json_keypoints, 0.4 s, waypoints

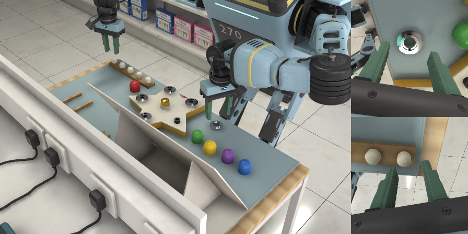R 355 -434 78, 1 0 -100, 30 -95 0, 34. L 362 112 67, 1 0 -100, 92 -38 1, 54. Base. Camera 1117 694 809, -55 -56 -62, -71 71 -1
{"right": {"points": [353.8, -434.0, 197.6, 346.4, -407.9, 77.6, 362.8, -459.2, 77.5]}, "left": {"points": [361.0, 112.6, 186.6, 395.9, 98.0, 66.8, 327.3, 126.3, 66.4]}, "base": [0.0, 0.0, 0.000]}

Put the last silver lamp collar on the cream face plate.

{"right": {"points": [353.8, -434.1, 197.5, 346.4, -408.0, 77.6, 362.8, -459.3, 77.5]}, "left": {"points": [360.4, 109.8, 141.5, 395.4, 95.3, 21.7, 326.8, 123.5, 21.2]}}
